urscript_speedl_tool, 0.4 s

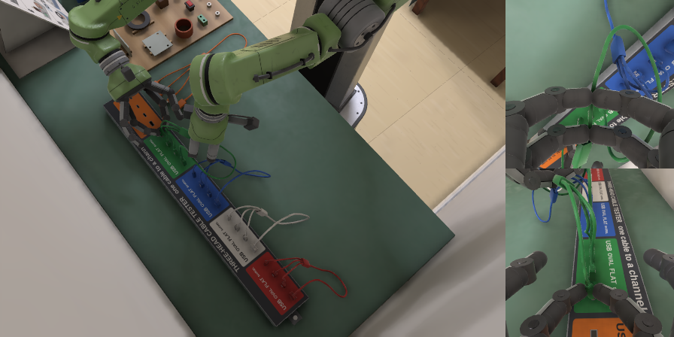R -148 910 443, 58 44 -69, -77 2 -64, 88, tips 19 -46 146, 18 57 147, -18 9 147, -18 -10 148. L -45 865 390, -11 99 2, -15 0 -99, 0, tips 18 8 131, 18 -5 131, -18 -6 131, -18 7 131. Base. Camera 980, 6 93 36, 100 -6 0

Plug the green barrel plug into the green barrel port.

speedl(in_tool([0.000, 0.000, 0.000, 0.00, 0.00, 0.00]), a=5) # right
rq_move(78) # right
set_thumb([0.000, 0.000, 0.000]) # right
set_index([0.000, 0.000, 0.000]) # right
set_middle([0.000, 0.043, 0.018]) # right
set_ring([0.000, -0.043, 0.015]) # right
speedl(in_tool([0.000, 0.000, 0.000, 0.00, 0.00, 0.00]), a=5) # left
rq_move(255) # left
set_thumb([0.000, 0.000, 0.000]) # left
set_index([0.000, 0.000, 0.000]) # left
set_middle([0.000, 0.000, 0.000]) # left
set_ring([0.000, 0.000, 0.000]) # left
set_base([0.000, 0.000, 0.000])
